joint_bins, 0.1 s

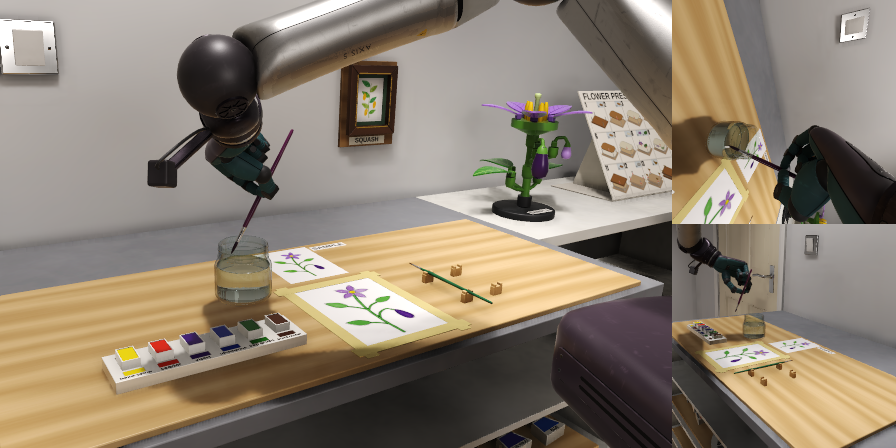R joints -28 54 58 84 79 -90 -119, 463 404 169, 35 -59 -73, 88 48 4, 0, tips 17 37 106, 19 53 109, 7 44 65, -10 42 58, -21 40 53. Torso joints 696. Base. Camera -306 469 359, 94 -20 -28, -19 -98 4

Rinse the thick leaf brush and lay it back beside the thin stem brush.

130 128 133 135 131 132 144 1 128 128 128 128 128 128 128 128 128 128 128 128 128 128 128 128 128 128 128
